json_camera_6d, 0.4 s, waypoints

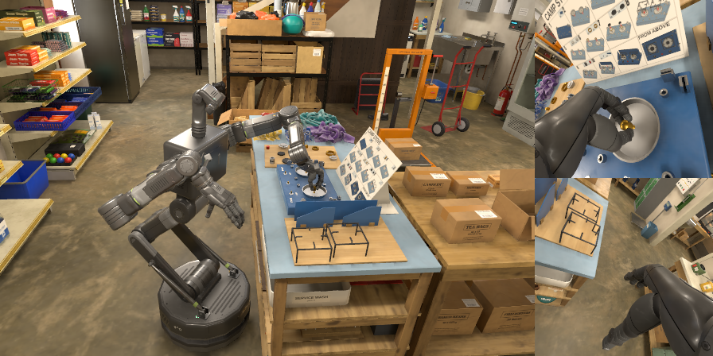R -142 132 1225, -3 87 49, 97 15 -21, 96, tips 15 -12 123, 21 106 124, 4 106 125, -13 107 122, -28 104 102. L 220 44 1727, -3 87 49, -81 26 -52, 10, tips 15 -34 124, 23 -58 125, 6 -60 125, -10 -43 56, -22 -42 50. Base. Camera 962, 3 -87 -49
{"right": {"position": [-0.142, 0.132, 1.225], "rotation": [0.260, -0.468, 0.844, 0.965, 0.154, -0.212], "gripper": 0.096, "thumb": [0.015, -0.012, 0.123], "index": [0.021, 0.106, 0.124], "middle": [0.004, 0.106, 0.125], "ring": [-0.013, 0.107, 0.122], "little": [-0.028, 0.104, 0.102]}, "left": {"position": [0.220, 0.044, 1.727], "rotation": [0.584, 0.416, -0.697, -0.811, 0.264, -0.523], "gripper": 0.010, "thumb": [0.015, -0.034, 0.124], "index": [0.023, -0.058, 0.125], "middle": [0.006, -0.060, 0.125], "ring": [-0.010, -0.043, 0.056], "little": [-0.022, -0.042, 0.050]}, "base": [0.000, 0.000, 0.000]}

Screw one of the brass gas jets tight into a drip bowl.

{"right": {"position": [-0.142, 0.132, 1.225], "rotation": [0.260, -0.468, 0.844, 0.965, 0.154, -0.212], "gripper": 0.096, "thumb": [0.015, -0.012, 0.123], "index": [0.021, 0.106, 0.124], "middle": [0.004, 0.106, 0.125], "ring": [-0.013, 0.107, 0.122], "little": [-0.028, 0.104, 0.102]}, "left": {"position": [0.219, 0.043, 1.729], "rotation": [0.584, 0.416, -0.697, -0.811, 0.264, -0.523], "gripper": 0.000, "thumb": [0.016, -0.043, 0.122], "index": [0.023, -0.054, 0.123], "middle": [0.006, -0.056, 0.123], "ring": [-0.010, -0.044, 0.055], "little": [-0.021, -0.041, 0.051]}, "base": [0.000, 0.000, 0.000]}
